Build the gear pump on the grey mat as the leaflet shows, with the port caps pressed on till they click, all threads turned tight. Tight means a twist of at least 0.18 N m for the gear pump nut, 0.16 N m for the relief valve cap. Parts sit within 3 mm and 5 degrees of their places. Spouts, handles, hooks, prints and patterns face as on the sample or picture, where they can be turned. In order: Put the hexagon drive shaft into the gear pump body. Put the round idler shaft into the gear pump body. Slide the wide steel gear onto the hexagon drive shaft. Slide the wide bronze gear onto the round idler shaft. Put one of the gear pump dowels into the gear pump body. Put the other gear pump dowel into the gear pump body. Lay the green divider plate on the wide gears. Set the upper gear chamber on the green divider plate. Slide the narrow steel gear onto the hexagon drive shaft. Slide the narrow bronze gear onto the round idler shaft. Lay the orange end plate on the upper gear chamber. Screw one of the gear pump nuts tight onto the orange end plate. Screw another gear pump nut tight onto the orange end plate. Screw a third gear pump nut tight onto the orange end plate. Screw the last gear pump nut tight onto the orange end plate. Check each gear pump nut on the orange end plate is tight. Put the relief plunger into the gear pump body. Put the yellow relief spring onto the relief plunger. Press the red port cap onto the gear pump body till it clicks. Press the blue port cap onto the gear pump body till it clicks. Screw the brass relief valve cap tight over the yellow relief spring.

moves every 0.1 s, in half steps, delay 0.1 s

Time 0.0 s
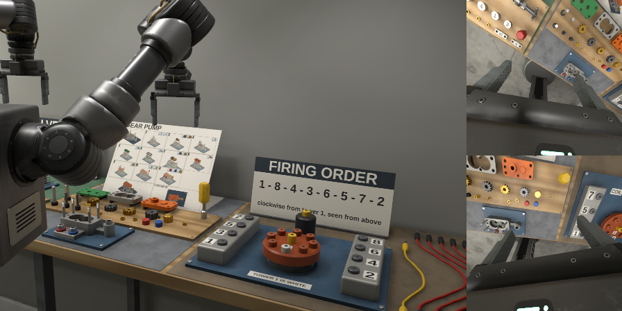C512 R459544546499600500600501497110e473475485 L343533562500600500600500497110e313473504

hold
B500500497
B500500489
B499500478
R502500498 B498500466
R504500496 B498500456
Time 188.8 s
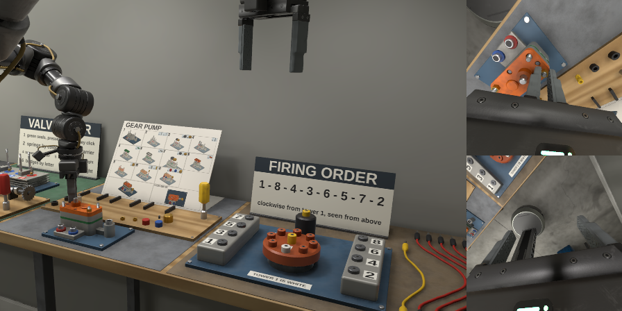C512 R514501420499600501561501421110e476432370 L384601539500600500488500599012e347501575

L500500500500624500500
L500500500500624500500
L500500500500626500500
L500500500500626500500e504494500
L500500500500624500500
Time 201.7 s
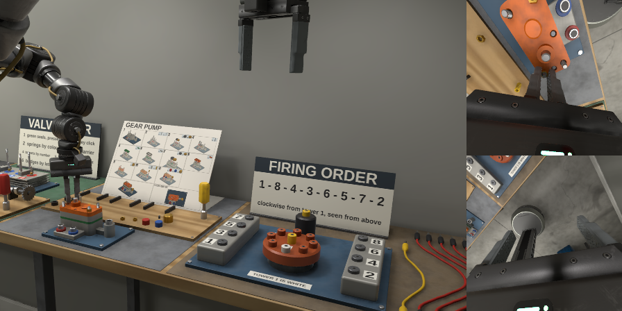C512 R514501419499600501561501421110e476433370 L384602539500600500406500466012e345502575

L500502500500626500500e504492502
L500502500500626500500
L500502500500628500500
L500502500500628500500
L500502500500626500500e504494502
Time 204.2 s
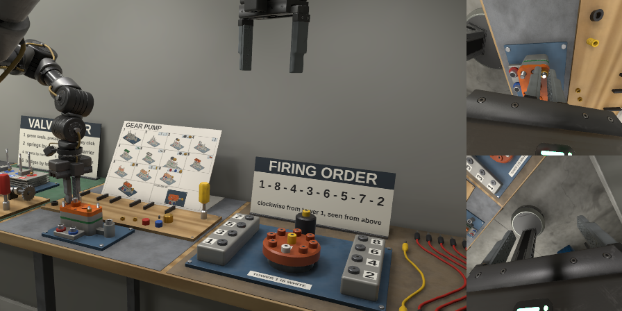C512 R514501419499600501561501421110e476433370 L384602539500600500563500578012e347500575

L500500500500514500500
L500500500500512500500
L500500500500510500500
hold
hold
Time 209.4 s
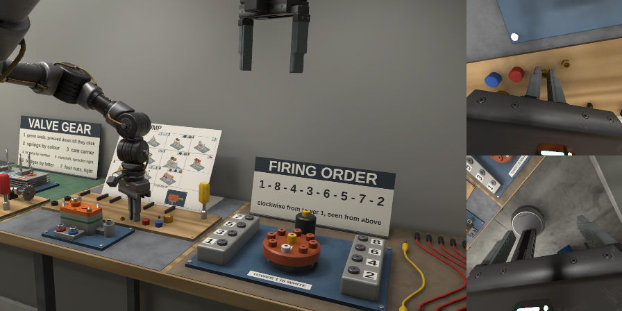C512 R514501419499600501561501421110e476433370 L427619550500600501430500571012e377516562

L496472496500488500500e498478506
L491454489500468500500
L481448482498446500500
L478448478498430500500
L474454478500422500500
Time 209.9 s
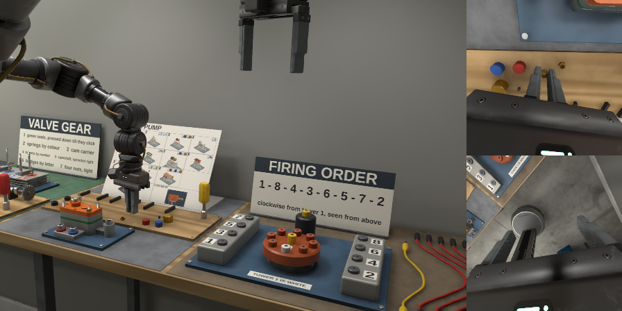C512 R514501419499600501561501421110e476433370 L425612548500600500418500557012e375512564

L474460478500418502500
L474464476500418502500e481486511
L476466476500418502500e491470507
L476468474500418500500e496464506
L474472474500418500500e494464506
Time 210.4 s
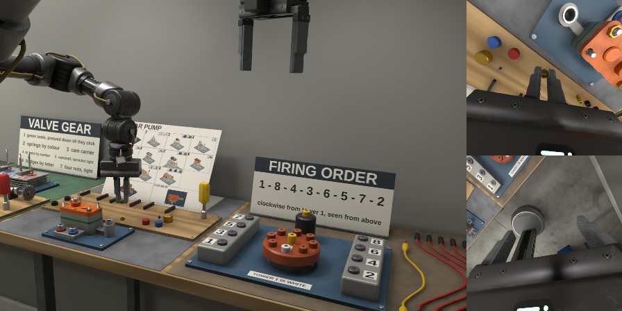C512 R514501420499600500561501421110e476433370 L419602542500600501401500489012e370509567

L472474476500418500500e492472505
L474476476498418500500e492478505
L474478476498416500500e496476504
L474480476498416502500e496476504
L474482476500416502500
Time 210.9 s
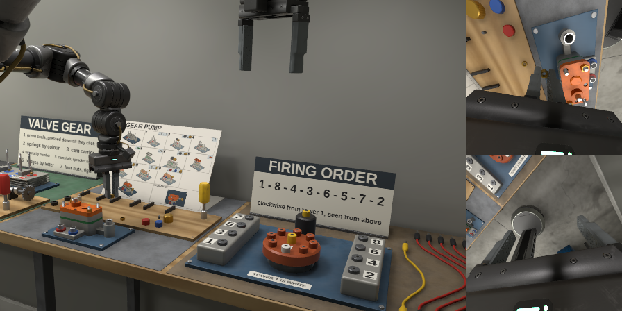C512 R514501420499600500561501421110e476433370 L413596536500600500428500430012e368502568

L474488474500418500500
Re500500502 L476490476500420500500e500484500
L478498478500428500500e502484500
L481506482500438500500e504492498
L487514485500456500500
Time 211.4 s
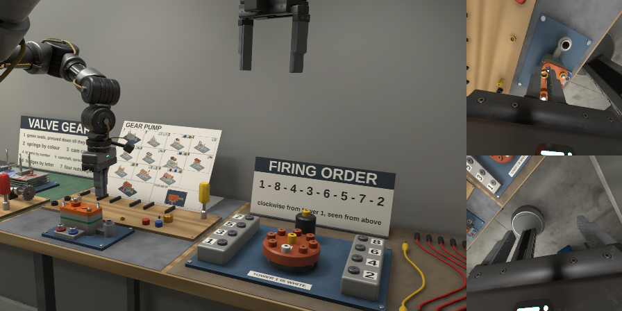C512 R514501420499600500561501421110e476433370 L407594531500600500483500401012e368498569

L491520491498472500500
hold
L498508500500494500500
hold
hold
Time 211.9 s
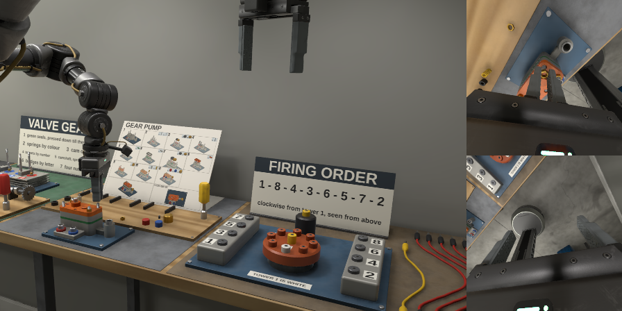C512 R514501420499600500561501421110e476433370 L406597530500600500501500400012e368501569

hold
L500502500
L500504500
L500508500
L500510500
L500512500
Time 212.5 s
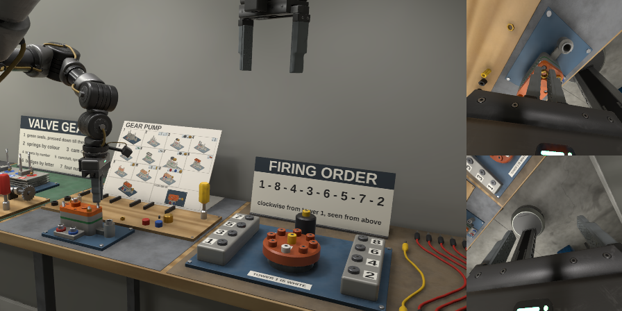C512 R514501419499600501561501421110e476433370 L406597529500600500501500400012e368501568

L500512500
L500514500
L500514500
L500510500
L500500500
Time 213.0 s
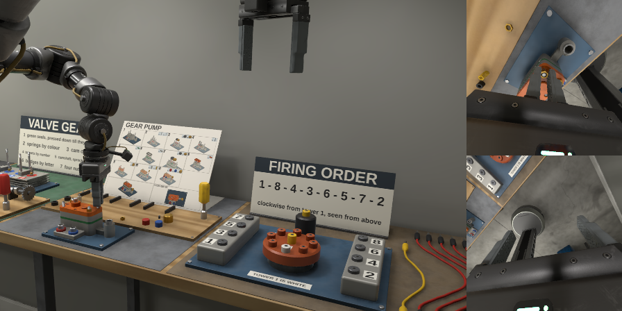C512 R514501419499600501561501421110e476433370 L406600530500600500501500400012e368504568

hold
hold
hold
hold
hold
L500500498500544500504
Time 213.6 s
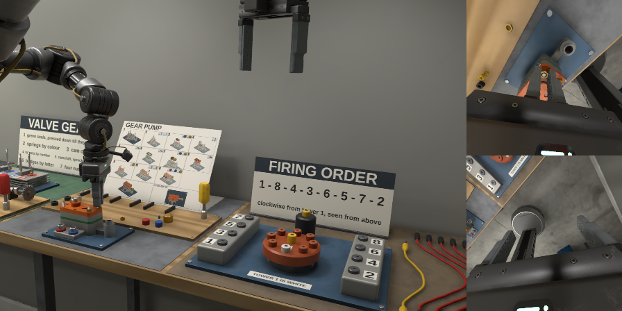C512 R514501419499600501561501421110e476433370 L406600530500600500501500400012e368504568

L500500498500590500500
L500500500500620500500
L500500500500622500500e504488498
L500500500500622500500
L500500500500622500500
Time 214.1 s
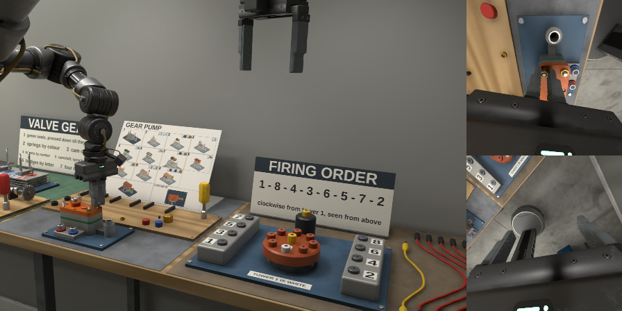C512 R514501419499600501561501421110e476433370 L406600530500600500433500426012e369503568

L500500500500622500500e508486499
L500500500500624500500
L502500500500624500500
L502500500500622500500
L502500500500622500500e508486497
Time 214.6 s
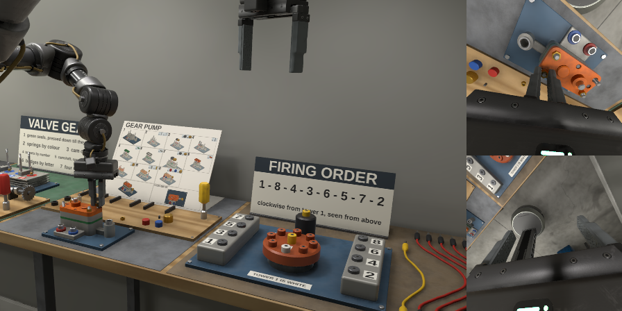C512 R514501419499600501561501421110e476433370 L406600529500600500401500516012e370500568

L502500500500624500500
L502500500500624500500
L502500500500624498500
L504500500500624498500e508488495
L504500500500622500500
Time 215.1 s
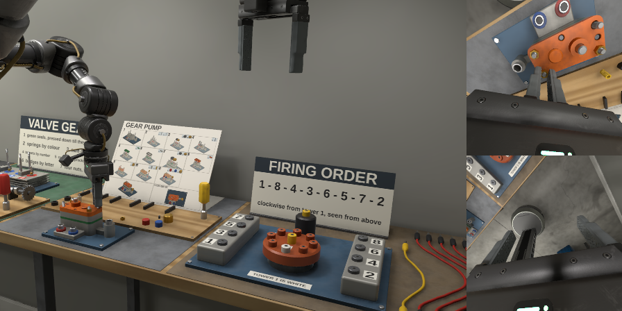C512 R514501420499600500561501421110e477432369 L405600530500600500460500592012e371498567

L504500500500622500500
L504500498500622500500
L504500498498624498500e496508502
L504500498498622498500
L504500498498624498500
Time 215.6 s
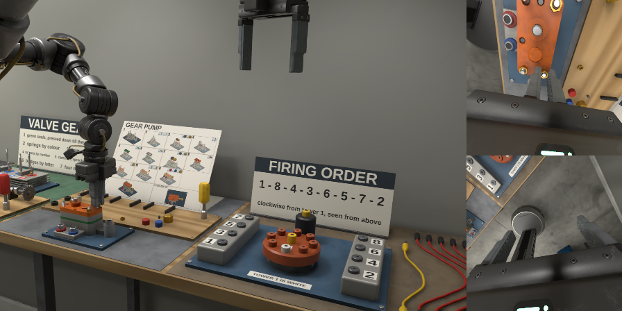C512 R514501420499600500561501421110e477432369 L405601530500600500555500584012e373495566

L504500498500622500500
L502500498500622500500
L502500498500624500500e494508504
L502500496498624500500
L502500496498616500500
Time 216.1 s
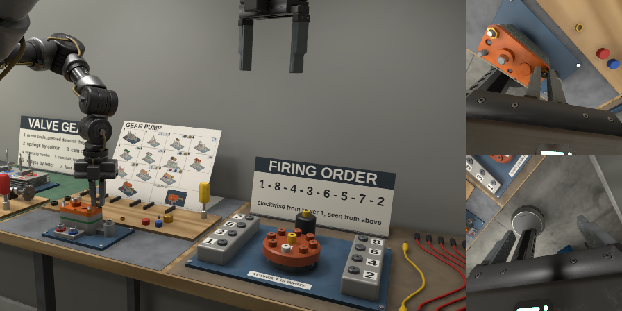C512 R514501419499600501561501421110e477433369 L406601530500600500600500500012e372495566

L502500496498578500500
L502500498500538500500
hold
hold
hold
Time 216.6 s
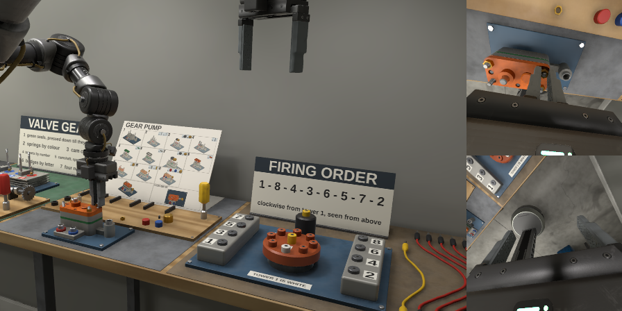C512 R514501419499600501561501421110e476433370 L406601530500600500590501456012e372496566

L500492498498498498510
L500486498500492498505
L500484498500454500500
L500492498500412500500
L500498500500384500500
L500500500500378500500
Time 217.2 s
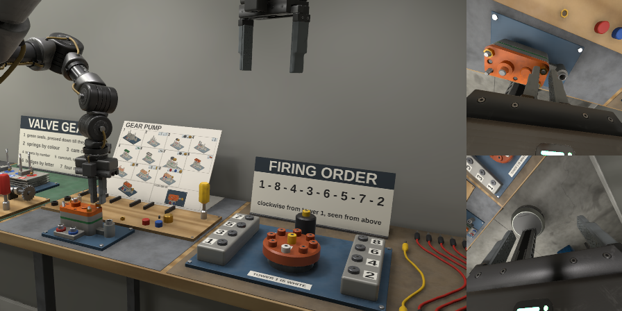C512 R514501419499600501561501421110e476433370 L406599529500600500596500471017e371495567

L498502500500376500500e498506502
L500500500500376500500
L500500500500376500500
L500500500500376500500
L500500500500374500500
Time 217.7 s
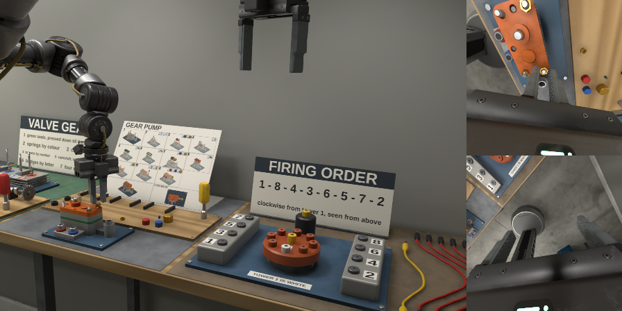C512 R514501420499600500561501421110e477432369 L406599530500600500570500572017e370498567

L500500500500374500500e498508504
L500500500500376500500
L498500500500376500500
L498500500500376500500
L500500500500374500500e498506502
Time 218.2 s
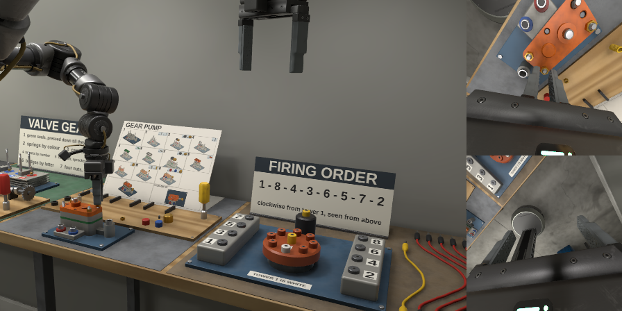C512 R514501420499600501561501421110e477433370 L406599530500600500477500597017e369500568

L500500500500376500500
L500500500500376500500
L500498500500374500500
L500500500500376500500
L498500500500374502500e500504500
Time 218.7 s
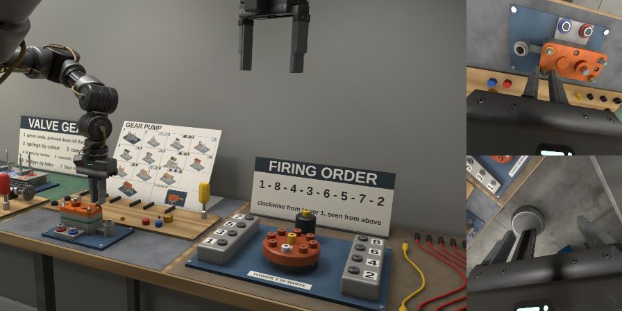C512 R514501420499600501561501421110e476433370 L406599530500600500409500542017e368503569

L500500500500376500500
L500498500500376500500
L500500498500376500500e500504500
L498500500500374502500e508488497
L500500500500374500500
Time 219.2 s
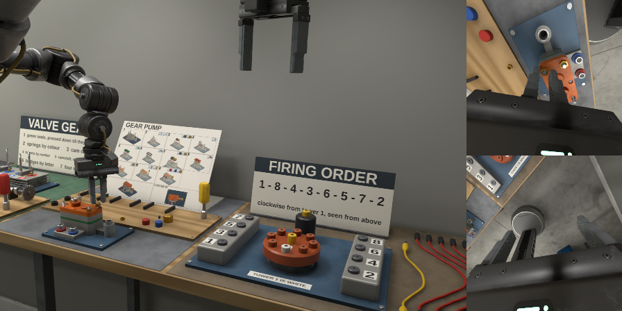C512 R514501419499600501561501421110e476433370 L406598530500600500422500437017e367505569

L500500500500374500500
L500502498500382500500e498510500
L500508500500420500500
L500514502500462500500
L498514500
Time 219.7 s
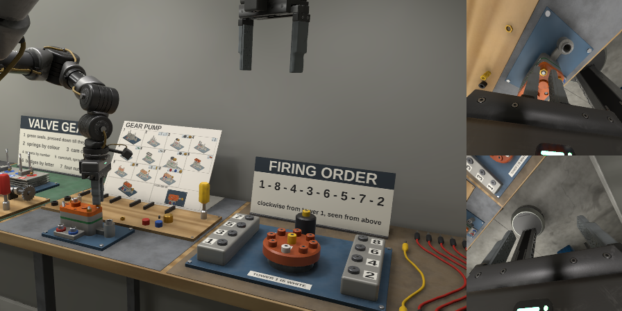C512 R514501419499600501561501421110e477432369 L406599529500600500499500400017e368504569

hold
hold
L500500500500502500491
hold
hold
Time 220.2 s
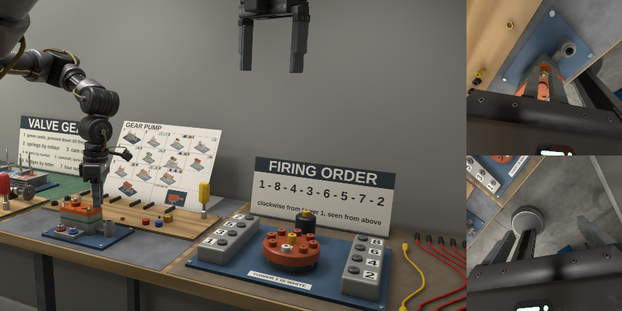C512 R514501419499600501561501421110e477432369 L406601530500600500507500400017e367506568

hold
L500500498500506500500
L500500498500544500500
L500500498500588500495e508490497
L500500500500616500504
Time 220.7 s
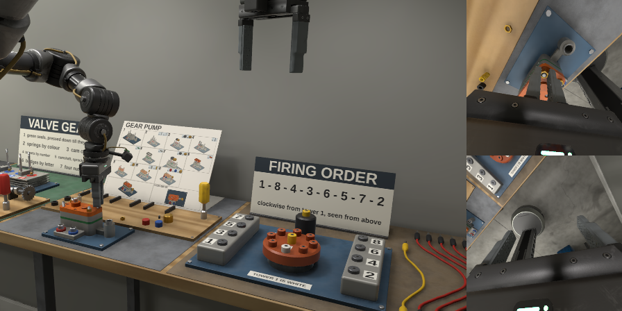C512 R514501420499600500561501421110e477432369 L406601530500600500491500400012e368506568

L500500500500622500500
L500500500500622500500
L500500500500624500500e508484497
L500500500500626500500
L500500500500624500500
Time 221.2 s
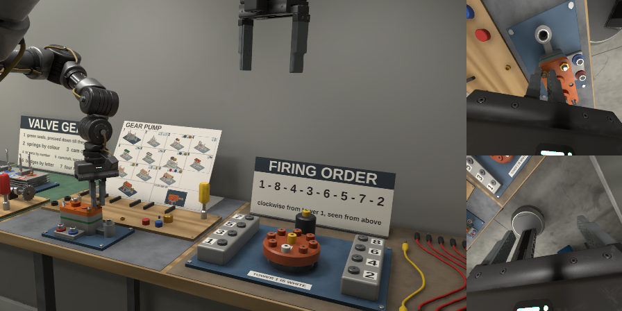C512 R514501419499600501561501421110e476433370 L406601529500600500417500444012e369503568

L502500500500624500500
L502500500500624500500e506488498
L502500500500624500500
L502500500500624500500
Re500498500 L502500500500624500500e504488498
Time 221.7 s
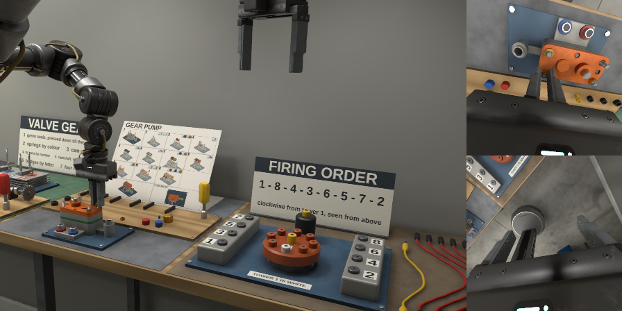C512 R514501419499600501561501421110e476433370 L405601529500600500413500549012e370500567

L502500500500626500500
L504500500500624498500
L504500500500624498500e506488496
L504500500500624500500
L504500500500626500500
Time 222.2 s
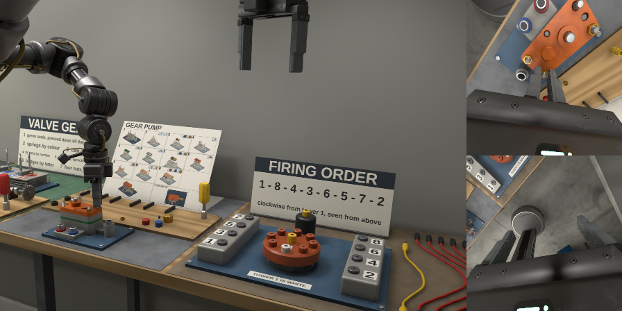C512 R514501420499600501561501421110e476433370 L405601530500600501495499600012e371498567

L504500498498624500500
L504500498498624500500e506486496
L504500498498624500500e500500500
L504500498500624498500
L502500498500626498500
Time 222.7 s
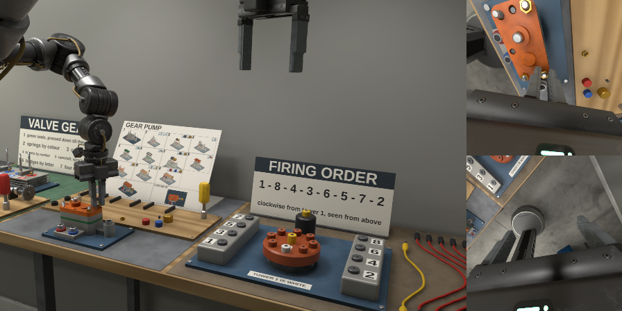C512 R514501420499600500561501421110e476432370 L405601530500600500576500565012e373495566

L502500498498626500500
L502500496498624500500
L502500496500618500500
L502500496500580500500
L502500496500538500500
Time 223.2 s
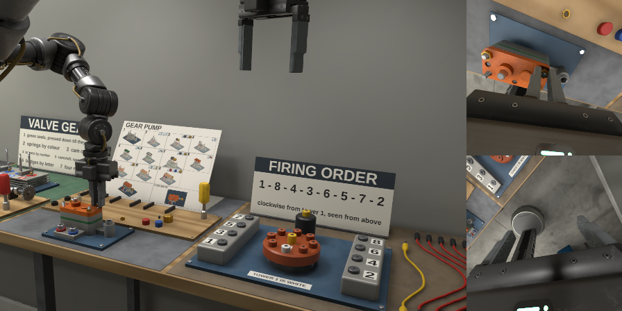C512 R514501420499600500561501421110e476433370 L406601530500600500593500464012e373495566

hold
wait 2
L500492498498498500510
L500484498498492500505
L500482498500454500500
L500486498500412500500
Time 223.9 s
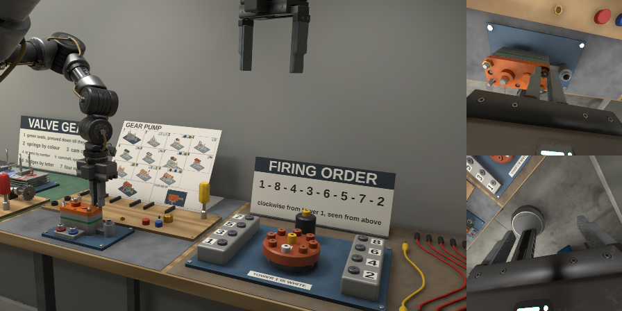C512 R514501420499600500561501421110e476433370 L406601530500600500590500456013e373494566

L498498498500382500500e496508502
L500500500500376500500
L500500502500376500500
L500500502500376500500
L500500500500374500500e494512504
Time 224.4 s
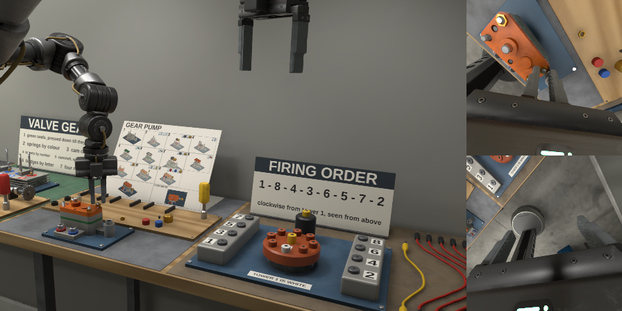C512 R514501420499600500561501421110e476433370 L406599530500600500592500538017e371495567

L498500498500376500500
L500500498500376500500e500506500
L500500500500376500500
L500500502500374500500
L500502500500376500500
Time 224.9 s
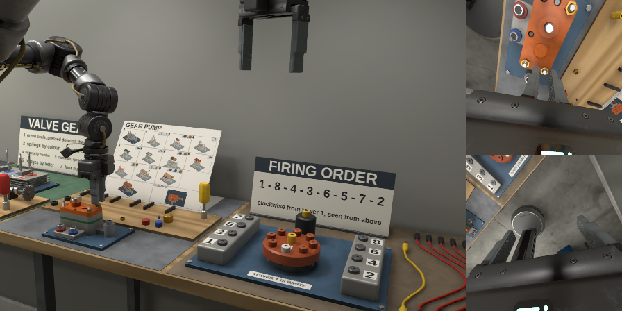C512 R514501419499600501561501421110e476433370 L406598530500600500516500599017e370497567

L500500500500374500500e500510502
L500500500502376500500
L498498500502376500500
L498500498500376500500
L500500500500376500500e498506502
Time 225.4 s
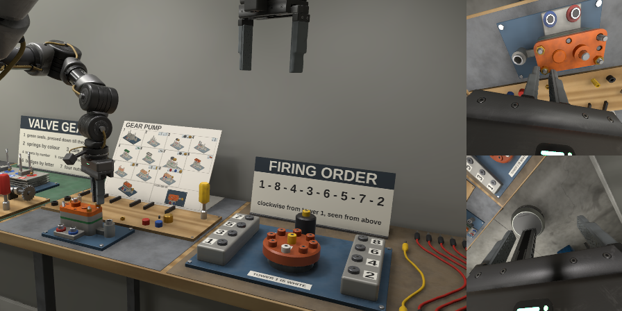C512 R514501420499600500561501421110e477432369 L406599530500600500432500574017e369500568

L500500500500374500500
L500500500500374500500
L500498500500376500500
L500500500500376500500e496510502
L500500500500374500500
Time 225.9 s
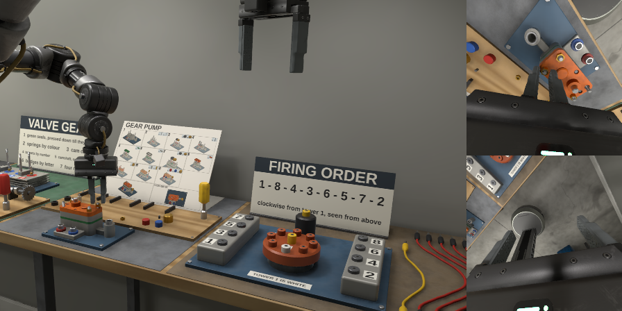C512 R514501420499600501561501421110e476433370 L406599530500600500404500473017e368503568

L500500500500374500500
L500500500500376500500e496508502
L498500500500376500500
L500502500500384500500e506486498
L500510500500420500500
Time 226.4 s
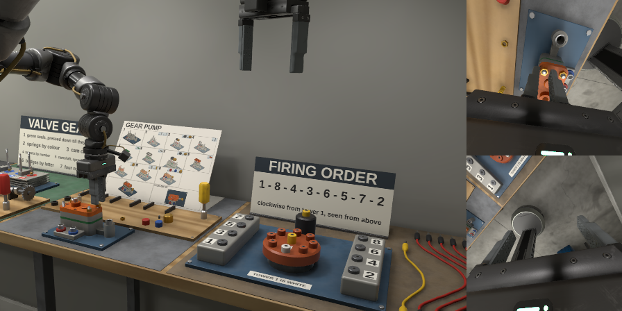C512 R514501420499600501561501421110e476433370 L406599530500600500472500404017e367505569

L500516500
hold
hold
hold
L500500500500500500491
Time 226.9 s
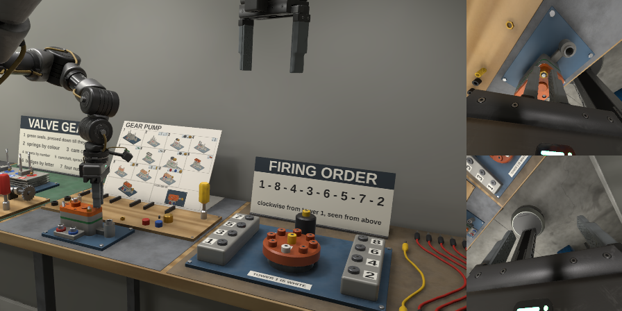C512 R514501419499600501561501421110e476433370 L406601530500600500507500400017e368505568

hold
hold
hold
L500500498500508500500
L500502498500544500495e504494498
L500502498500588500504
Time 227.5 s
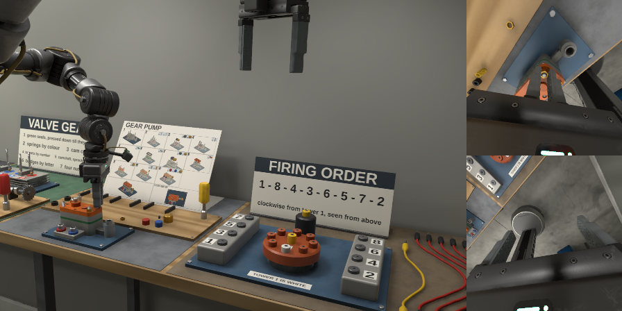C512 R514501420499600500561501421110e476433370 L406601530500600500506500400012e368505568

L500502500500616500500
L500502500500624500500e504488498
L500502500500624500500
L500502500500624500500
L500502500500624500500e506486498
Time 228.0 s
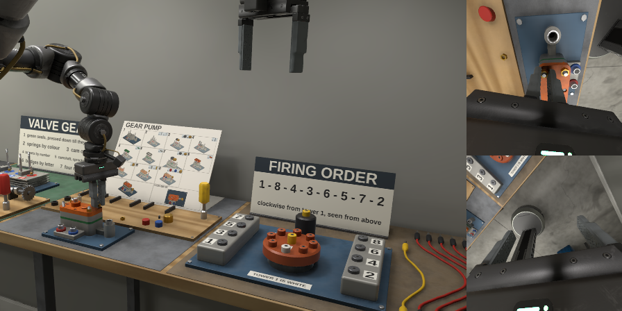C512 R514501419499600501561501421110e477432369 L406601530500600500429500429012e370502568

L500502500500624500500
L502502500500626500500
L502502500500624500500
Re500500500 L502502500500624500500e506488496
L502502500500624500500
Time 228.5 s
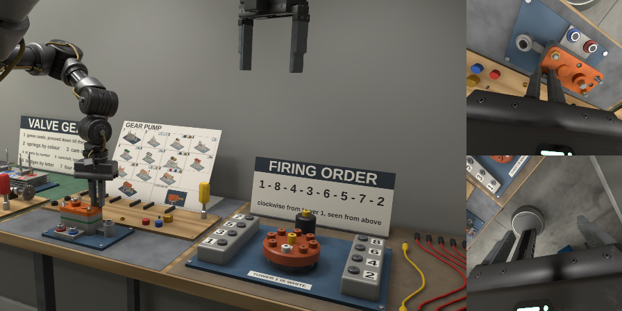C512 R514501419499600501561501421110e476433370 L406601529500600500402500521012e371500567

L502502500500626500500
L502502500500626500500
L502502500500626500500e504488498
L504502500500624500500
L504502500500624500500
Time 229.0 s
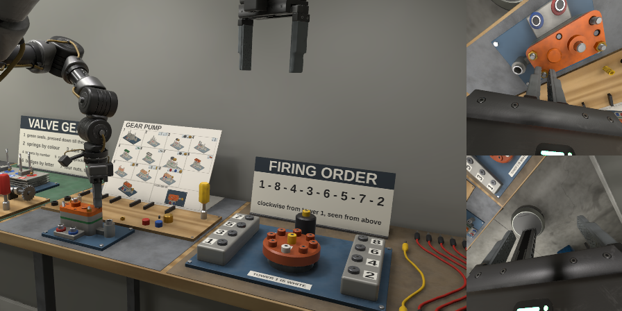C512 R514501419499600501561501421110e476433370 L405601530500600501467500594012e372497567

L504502498498624500500e494508504
L504502498498624500500
L504502498498624500500
L504502498500624500500
L502502498500624498500
